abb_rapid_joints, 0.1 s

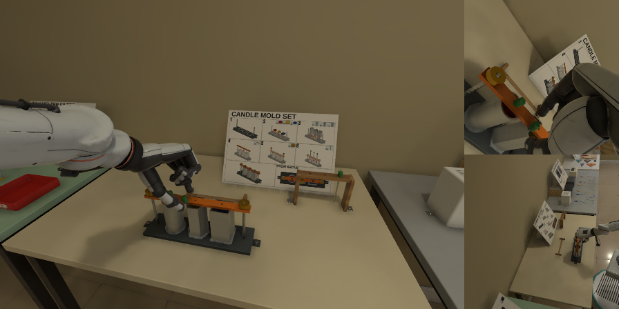R joints -28 -28 140 -56 38 24, 472 110 149, 24 -30 -92, 93 33 14, 24, tips 22 35 177, 21 98 178, 9 62 105, -14 57 94, -30 55 84. Torso joints 371. Base. Camera 146 -242 495, 77 47 -44, 51 -86 -2
MoveAbsJ [-28.1,-28.5,139.6,-55.8,38.3,24.4], vmax, fine, tool0;
g_MoveTo 23.9;
Set_thumb [21.5,35.0,176.7];
Set_index [21.3,98.5,178.4];
Set_middle [9.2,61.8,105.1];
Set_ring [-14.3,57.2,94.1];
Set_little [-30.0,55.3,84.2];
Set_torso [370.9];
Set_base [0.0,0.0,0.0];

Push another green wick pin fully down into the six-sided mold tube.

MoveAbsJ [-30.4,-28.2,140.1,-61.6,39.9,29.1], vmax, fine, tool0;
Set_thumb [21.4,34.7,176.7];
Set_index [21.1,99.3,178.3];
Set_middle [9.1,62.2,105.0];
Set_ring [-14.5,57.2,93.2];
Set_little [-29.5,55.2,84.3];
Set_base [0.0,0.1,0.0];
